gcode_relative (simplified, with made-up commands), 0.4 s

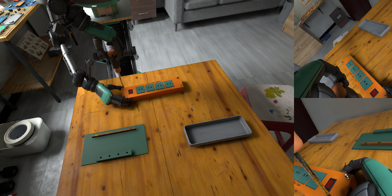R 468 48 704, -20 81 -55, 97 24 0, 68, tips 15 7 124, 23 90 125, 6 89 125, -10 43 56, -22 42 51. L 447 42 903, -3 4 -100, -14 -99 -3, 24, tips 14 -27 124, 23 -65 125, 6 -67 126, -10 -43 56, -21 -38 54. Base. Camera 961 143 1237, -64 0 -77, 13 99 -10

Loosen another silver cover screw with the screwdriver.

T1 G91 G1 X0.0 Y0.0 Z0.0 A0.0 B0.0 C0.0 S53.5
T2 G91 G1 X-1.7 Y-1.7 Z-0.8 A-0.7 B-0.3 C-46.1 S9.4
